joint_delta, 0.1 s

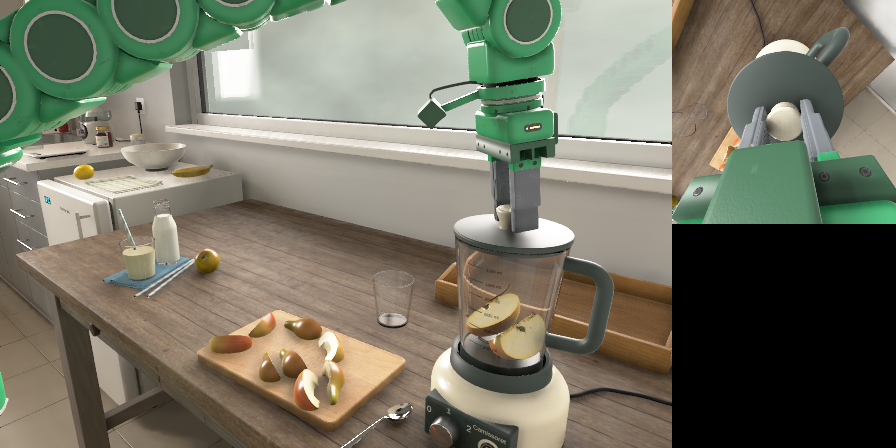R joints -4 21 0 2 0 33 0, 879 57 299, 13 1 -99, 7 -100 0, 37. Camera 648 -488 460, 3 96 -29, 100 -4 -2

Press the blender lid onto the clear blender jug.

R501502500497499503499525
